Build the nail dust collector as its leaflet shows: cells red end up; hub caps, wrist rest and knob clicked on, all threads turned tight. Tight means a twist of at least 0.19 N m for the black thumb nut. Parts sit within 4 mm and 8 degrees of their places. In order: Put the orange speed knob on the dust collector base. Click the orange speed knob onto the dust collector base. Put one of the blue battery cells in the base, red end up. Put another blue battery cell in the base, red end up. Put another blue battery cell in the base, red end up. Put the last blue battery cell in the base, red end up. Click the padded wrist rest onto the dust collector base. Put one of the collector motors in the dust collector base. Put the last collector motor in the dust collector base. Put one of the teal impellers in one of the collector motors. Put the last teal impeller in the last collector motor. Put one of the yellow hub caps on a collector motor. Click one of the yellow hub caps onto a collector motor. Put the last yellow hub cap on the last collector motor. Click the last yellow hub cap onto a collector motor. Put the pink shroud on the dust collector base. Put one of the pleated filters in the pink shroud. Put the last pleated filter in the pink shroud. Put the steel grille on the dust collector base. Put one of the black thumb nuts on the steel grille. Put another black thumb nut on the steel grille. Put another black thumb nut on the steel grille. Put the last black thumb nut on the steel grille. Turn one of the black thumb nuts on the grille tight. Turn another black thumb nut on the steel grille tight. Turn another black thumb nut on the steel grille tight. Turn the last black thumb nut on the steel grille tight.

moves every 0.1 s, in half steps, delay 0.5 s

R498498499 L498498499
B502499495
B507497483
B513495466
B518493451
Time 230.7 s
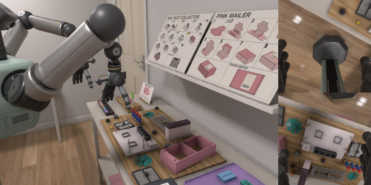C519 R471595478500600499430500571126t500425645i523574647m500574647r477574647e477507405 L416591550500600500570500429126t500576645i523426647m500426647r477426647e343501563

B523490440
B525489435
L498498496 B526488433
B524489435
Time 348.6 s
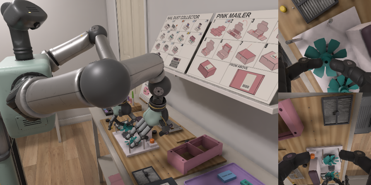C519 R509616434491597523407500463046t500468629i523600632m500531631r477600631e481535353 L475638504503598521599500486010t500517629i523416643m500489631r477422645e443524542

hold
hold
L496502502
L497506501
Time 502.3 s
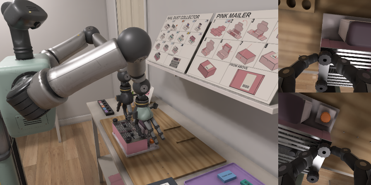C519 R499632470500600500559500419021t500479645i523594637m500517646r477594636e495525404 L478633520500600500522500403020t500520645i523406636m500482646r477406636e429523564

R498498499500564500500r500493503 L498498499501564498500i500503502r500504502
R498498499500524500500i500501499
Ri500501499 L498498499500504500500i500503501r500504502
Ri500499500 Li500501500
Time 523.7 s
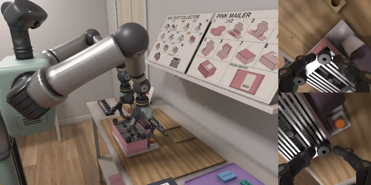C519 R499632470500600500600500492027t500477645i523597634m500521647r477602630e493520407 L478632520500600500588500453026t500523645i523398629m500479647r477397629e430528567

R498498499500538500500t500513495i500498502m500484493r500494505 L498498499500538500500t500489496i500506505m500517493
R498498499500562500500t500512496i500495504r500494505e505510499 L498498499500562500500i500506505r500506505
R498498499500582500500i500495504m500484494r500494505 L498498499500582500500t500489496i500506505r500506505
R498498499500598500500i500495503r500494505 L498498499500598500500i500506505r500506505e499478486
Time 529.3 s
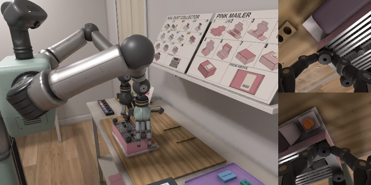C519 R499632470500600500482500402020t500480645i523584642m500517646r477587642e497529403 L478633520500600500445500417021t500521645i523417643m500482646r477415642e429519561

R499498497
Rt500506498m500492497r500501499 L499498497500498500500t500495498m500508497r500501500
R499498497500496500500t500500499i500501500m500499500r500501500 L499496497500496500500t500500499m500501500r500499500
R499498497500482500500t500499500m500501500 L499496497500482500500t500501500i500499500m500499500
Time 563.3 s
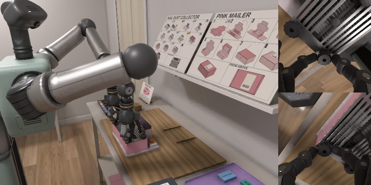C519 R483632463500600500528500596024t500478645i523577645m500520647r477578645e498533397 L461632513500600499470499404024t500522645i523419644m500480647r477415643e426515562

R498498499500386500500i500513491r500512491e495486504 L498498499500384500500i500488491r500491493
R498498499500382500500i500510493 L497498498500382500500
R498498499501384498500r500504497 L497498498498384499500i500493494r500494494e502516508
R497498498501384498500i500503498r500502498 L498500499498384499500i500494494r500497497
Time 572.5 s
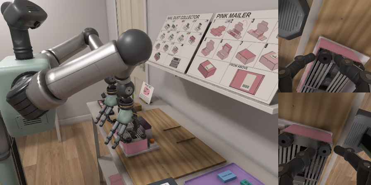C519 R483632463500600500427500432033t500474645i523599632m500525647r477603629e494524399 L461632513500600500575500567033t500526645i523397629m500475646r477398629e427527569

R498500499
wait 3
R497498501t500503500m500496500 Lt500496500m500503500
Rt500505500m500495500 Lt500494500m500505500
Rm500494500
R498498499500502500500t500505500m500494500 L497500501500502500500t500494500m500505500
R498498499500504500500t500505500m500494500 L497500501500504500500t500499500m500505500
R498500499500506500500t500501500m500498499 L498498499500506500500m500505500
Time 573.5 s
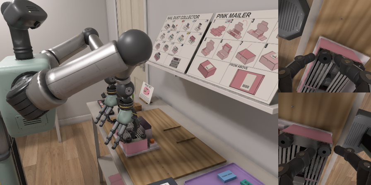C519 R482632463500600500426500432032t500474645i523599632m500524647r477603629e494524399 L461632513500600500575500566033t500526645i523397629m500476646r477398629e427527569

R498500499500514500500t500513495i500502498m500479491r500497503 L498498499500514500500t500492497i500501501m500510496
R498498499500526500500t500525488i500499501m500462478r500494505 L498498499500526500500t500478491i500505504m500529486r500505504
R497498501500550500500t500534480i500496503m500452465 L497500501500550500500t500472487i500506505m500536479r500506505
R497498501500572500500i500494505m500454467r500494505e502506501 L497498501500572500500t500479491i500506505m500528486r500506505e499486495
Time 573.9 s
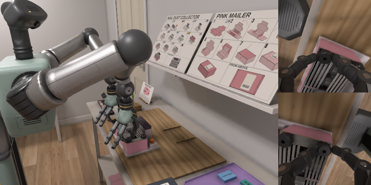C519 R482632463500600500425500434023t500478645i523599632m500519647r477603629e494524399 L461632513500600500576500565023t500521646i523397629m500481647r477398629e427527569

R497498501500582500500t500534481i500494505m500453466r500494505 L497498501501582498500t500481492i500506505m500526488r500506505
R497496501500576500500t500533482i500493505r500494505 L497498501501578498500t500478490i500506505m500531484r500506505
R498496499500548500500i500496503r500493505 L497498501500548500500t500475488i500507505m500536480r500507505
Ri500497502 L497498501500516500500i500507504m500535481r500507504
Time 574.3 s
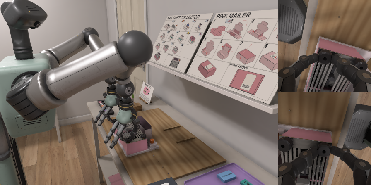C519 R482632463500600500413500451018t500480644i523597634m500516646r477598633e495526399 L461632513500600500588500548019t500520645i523401632m500483646r477401632e427526569

Lt500481492i500507504m500527487r500507504
Rr500497501 Lt500480492i500507504m500529486r500507504
Lt500476489i500507504m500533482r500507504
Ri500499500r500496502 Lt500473487i500507504m500538478r500507504
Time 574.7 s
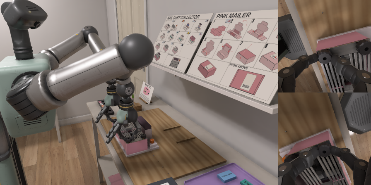C519 R483632463500600500400500499018t500481644i523589640m500516646r477592638e496527399 L461632513500600500600500499019t500519645i523407637m500483646r477407637e427524568

Rr500494503 Lt500470484i500506503m500542473
Ri500498501r500493504 Lt500467482m500545469
R497496501500504500500i500496502 L497498501500502500500t500466481m500547467
R497496501500514500500i500495503r500496502 L496496502500514500500i500502501
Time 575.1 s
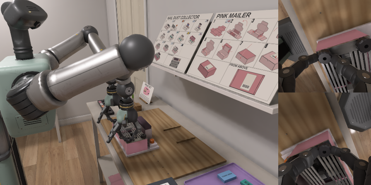C519 R483632463500600500400500500018t500481644i523588640m500516646r477587641e496527399 L461632513500600500600500497019t500519645i523416642m500483646r477416642e427524568

R497496501500532500500 L496496502500528500500
R497496501500564500500e502504501 L498498503501552498500e499488495
R497496501500594500500 L498498503501572498500
R497496501500606500500 L498496503501580498500
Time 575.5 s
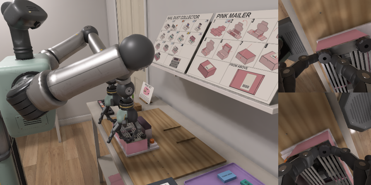C519 R483632463500600500400500501018t500481644i523586641m500516646r477581644e496527399 L461633513500600500600500497018t500519644i523421645m500483646r477420645e427524568

R497498501500600500500e503510499 L499496502500576500500
R497496501500566500500 L499498502500548500500
hold
L501496503501504498500
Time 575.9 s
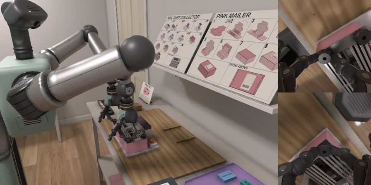C519 R482632463500600500410500544018t500481644i523582644m500516646r477579645e496529398 L461633513500600500592500462018t500519644i523422645m500483646r477421645e427522567

hold
hold
hold
hold
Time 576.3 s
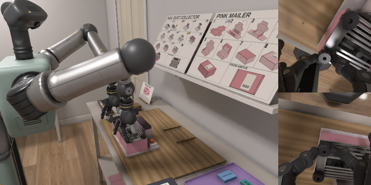C519 R483632463500600500441499581018t500481644i523582644m500516646r477579645e497530398 L461633513500600500573500432018t500519644i523422645m500483646r477421645e426521566

hold
R498494499
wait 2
L499496502498514499500
L501498503498528499500
L501498503501538498500e499490495
L501496503501540498500
L502496501500528500500
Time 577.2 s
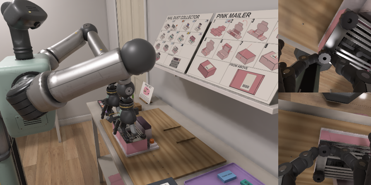C519 R482632463500600501440499580018t500481644i523582644m500517646r477579645e497530398 L461633513500600500573500431018t500519644i523422645m500483646r477421645e426521566

L502498501500512500500
hold
hold
hold
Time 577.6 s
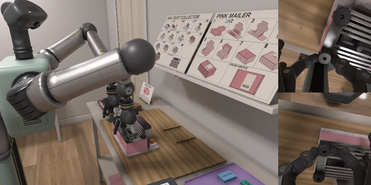C519 R482632463500600501440499580018t500481644i523582644m500517646r477579645e497530398 L461633513500600500554500416018t500519644i523422645m500483646r477421645e426520566

L502496501499516497500
L502496501499526497500
L502498501500520500500
hold
hold
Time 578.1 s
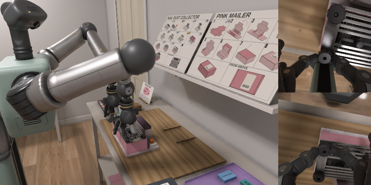C519 R482632463500600501440499580018t500481644i523582644m500517646r477579645e497530398 L461633513499600500550500413018t500518644i523422645m500483646r477421645e426519565

hold
hold
L500496500501514498500
L500496500501528498500
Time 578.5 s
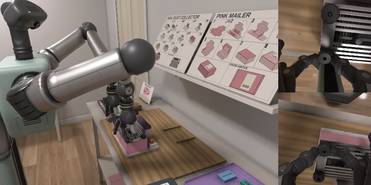C519 R482632463500600500440499580018t500481644i523582644m500517646r477579645e497530398 L461633514499600500539500408018t500519644i523422645m500483646r477421645e426519565

L500498500498536499500
L500498500498536499500
L500496500500522500500
L498498499500508500500
L498498499
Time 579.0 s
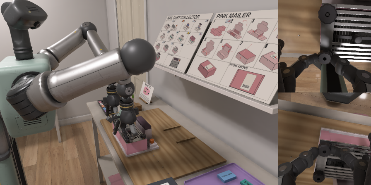C519 R482632463500600500440499580018t500481644i523582644m500517646r477579645e497530398 L461633514500600500529500404018t500518644i523422645m500483646r477421645e426519565

hold
hold
hold
hold
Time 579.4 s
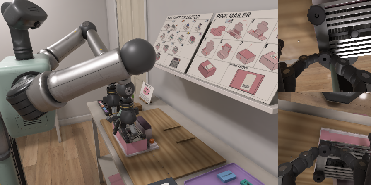C519 R482632463500600500440499580018t500481644i523582644m500517646r477579645e497530398 L461633514500600500514500401018t500518644i523422645m500483646r477421645e426518565

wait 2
Rt500517493m500472487 Lt500482492m500527487
Rt500499500m500499500 Lt500501500m500501500
Rm500501500 Lm500500501
Rt500499500 Lm500499500
R497498501498502499500m500499499 Lt500500499
Rt500499500m500499499 Lt500501500m500500499
Rt500495500i500501499m500503499r500502499 Lt500505500i500498499m500497499r500498499
R498498499t500491500i500511493m500508499r500512493 Lt500508500i500487493m500493499r500488493
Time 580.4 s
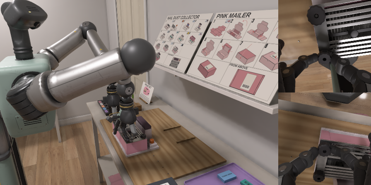C519 R482632463500600500441499581022t500479644i523582644m500519647r477579645e497530397 L461632514500600500514500401022t500520645i523422645m500481647r477421645e426518565

Rt500491500i500513492m500508500r500518489 Lt500508500i500481489m500493500r500486492
Rt500495500i500513491m500505500r500519488 Lt500504500i500481488m500495500r500486492
Rt500499501i500511492r500514490 Lm500498501r500489492
Ri500508493r500508494 Li500493494
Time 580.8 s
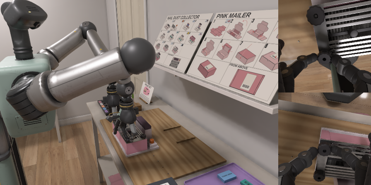C519 R482632463500600500441500581025t500478644i523582644m500520646r477579645e497530398 L461632514500600500513500401025t500522645i523422645m500480646r477420645e426518565

Ri500506495 Li500495495
Rt500501500i500503497r500503497 Lr500495496
Ri500504496r500502498 Lm500501500
Ri500504496 Li500498499
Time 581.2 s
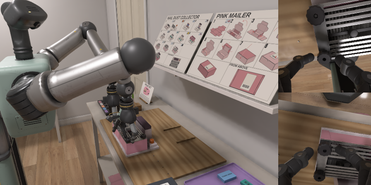C519 R483632463500600500441500581039t500471644i523596635m500527646r477599633e497530398 L461632514500600500513500401037t500528645i523403634m500473646r477405636e426518565

R498496499i500503498r500503497 L498496499r500496496
R498492499 L498492499r500497497
R497480501i500504496 L497482501r500497497
R497464501i500502498 L497468501r500497498e486476496
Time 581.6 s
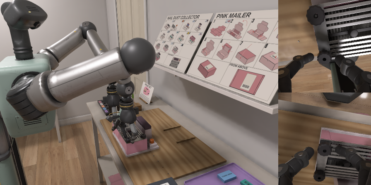C519 R483632463500600500441500581038t500472645i523599632m500527646r477601631e497530398 L461632514500600500513500401037t500528645i523399630m500473647r477402633e426518565

R508458486501492498500 L497460510500492500500
R526460464505480496500 L497462528501478503500r500496497
R546468442507466492500 L496468554499458506500r500498498
R566470421509452489500e469502384 L497474580497438510500
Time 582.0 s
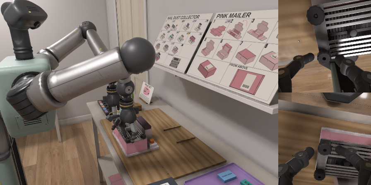C519 R483630463500600500442500581038t500472645i523601630m500527646r477600631e496529398 L461631514500600500513500401037t500528645i523397629m500474647r477401632e425517565

R574472411511446490500e459514369 L497478596494426510500
R575472409512446491500e451526371 L495478602492422509500r500498498e440536566
R563478421511454493500e455530399 L494478601492424509500e439542564
R546484442509464493500 L493480598490424508500
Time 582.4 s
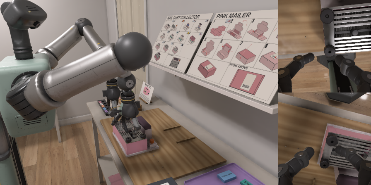C519 R488622456503600503430500572038t500472645i523603629m500527646r477600631e493526385 L461623520498600499530500405037t500528645i523397629m500474647r477397629e418513569

R527490467503478495500 L493484582491438507500
R510494487 L494486561495454504500
R501496498 L497492536499474502500
L499496513499490502500
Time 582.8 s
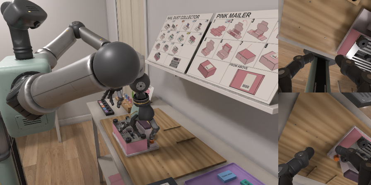C519 R504617438505599514409499541038t500472645i523603629m500527646r477600631e483530358 L460618541493599490577499436037t500528645i523397629m500474647r477400631e403520583

L497498501500498500500
hold
hold
L498498499
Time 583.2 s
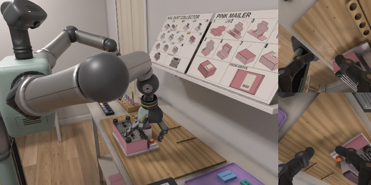C519 R508615434506598516405500531038t500472645i523603629m500527646r477600631e480532353 L459616555495598484595500467037t500528645i523397629m500474647r477399631e394524588

hold
R500500500
hold
R497500501
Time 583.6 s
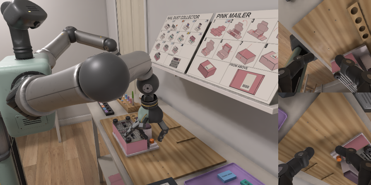C519 R508615434506598516405500532038t500472645i523603629m500527646r477600631e480532353 L459616555495598483595500468037t500528645i523397629m500474647r477399631e394524589

hold
hold
R498498499
hold
hold
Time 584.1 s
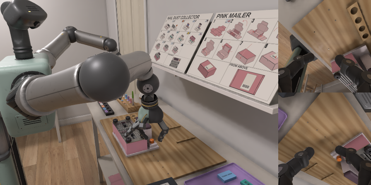C519 R508616434506599516405500532038t500472645i523603629m500527646r477600631e481532354 L459616555495598483595500468037t500528645i523397629m500474647r477399631e394524589

hold
hold
hold
hold
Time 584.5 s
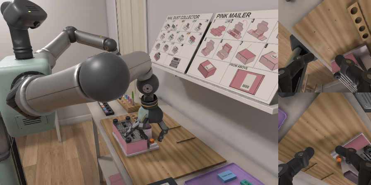C519 R508616434506599516405500532038t500472645i523603629m500527646r477600631e481532354 L459616555495598483595500468037t500528645i523397629m500474647r477399631e394524589

hold
hold
hold
hold
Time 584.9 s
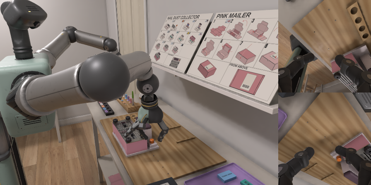C519 R508616434506599516405500532038t500472645i523603629m500527646r477600631e481532354 L459616555495598483595500468037t500528645i523397629m500474647r477399631e394524589

done
